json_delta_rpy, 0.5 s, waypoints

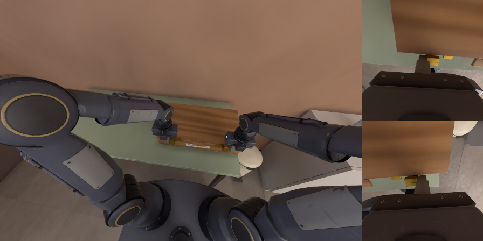R 339 -198 93, 0 0 -100, 0 -100 0, 0. L 340 129 95, 0 0 -100, 0 -100 0, 0. Base. Camera 46 11 651, 61 9 -79, 15 -99 0

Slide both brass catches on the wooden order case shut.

{"right": {"position": {"x": -0.1, "y": 12.9, "z": 0.5}, "rotation": {"roll": 0.1, "pitch": 0.0, "yaw": 0.0}}, "left": {"position": {"x": 0.2, "y": -13.5, "z": -1.0}, "rotation": {"roll": -0.1, "pitch": 0.0, "yaw": 0.0}}, "base": {"forward": 0.2, "left": -0.1, "turn_left": 0.0}}
